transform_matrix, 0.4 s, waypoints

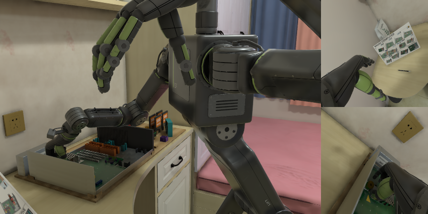R 504 -239 57, 0 0 -100, 76 -65 0, 19, tips 12 22 124, 15 69 126, 6 43 74, -10 40 66, -21 39 60. L 283 428 474, 0 -1 -100, -100 0 0, 96, tips 15 12 123, 21 -106 124, 4 -106 125, -13 -107 122, -28 -104 102. Base. Camera 356 795 531, -23 -94 -25, -97 24 -1
right matrix: 0.650 0.760 -0.002 0.504 0.760 -0.650 0.003 -0.239 0.001 -0.003 -1.000 0.057; gripper: 0.019; thumb: 0.012 0.022 0.124; index: 0.015 0.069 0.126; middle: 0.006 0.043 0.074; ring: -0.010 0.040 0.066; little: -0.021 0.039 0.060
left matrix: 0.002 -1.000 0.003 0.283 -1.000 -0.002 -0.015 0.428 0.015 -0.003 -1.000 0.474; gripper: 0.096; thumb: 0.015 0.012 0.123; index: 0.021 -0.106 0.124; middle: 0.004 -0.106 0.125; ring: -0.013 -0.107 0.122; little: -0.028 -0.104 0.102
base: 0.000 0.000 0.000

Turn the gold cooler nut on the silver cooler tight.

right matrix: 0.650 0.760 0.006 0.494 0.760 -0.650 0.003 -0.216 0.006 0.003 -1.000 0.057; gripper: 0.016; thumb: 0.015 0.024 0.124
left matrix: 0.002 -1.000 0.001 0.285 -1.000 -0.002 -0.017 0.431 0.017 -0.001 -1.000 0.472
